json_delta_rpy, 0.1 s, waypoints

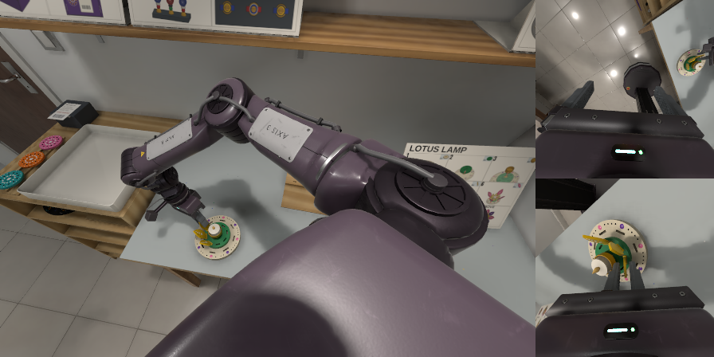R 467 -106 76, -37 -10 -93, 90 22 -38, 16. L 428 280 422, 0 0 -100, 0 -100 0, 110. Base. Head -45 54. Camera 108 -51 716, 42 -42 -81, -71 -71 0

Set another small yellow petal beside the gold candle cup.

{"right": {"position": {"x": 7.1, "y": 2.2, "z": 17.5}, "rotation": {"roll": 0.2, "pitch": -0.6, "yaw": 0.0}}, "left": {"position": {"x": 0.1, "y": 0.2, "z": 0.1}, "rotation": {"roll": 0.0, "pitch": -0.1, "yaw": 0.0}}, "base": {"forward": 0.1, "left": 0.1, "turn_left": 0.0}, "head": {"pan": 0.8, "tilt": 0.0}}
